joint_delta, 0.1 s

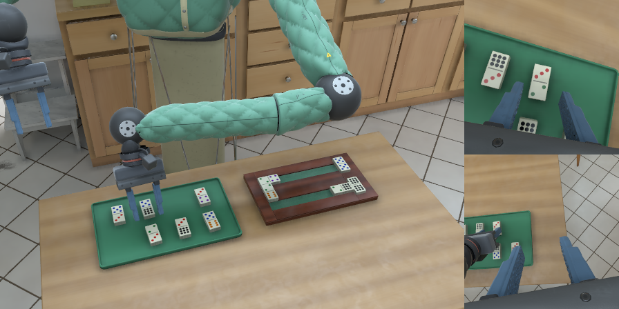R joints 52 49 -46 124 -122 85 30, 741 -190 1164, 48 26 -84, 48 -88 0, 47. L joints 61 28 -83 107 -147 97 100, 750 28 926, 46 21 -86, 42 -91 0, 47. Torso joints 810. Camera 1547 276 1809, -76 -5 -65, -7 100 1

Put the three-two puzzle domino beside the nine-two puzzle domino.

L494500497483493486498500
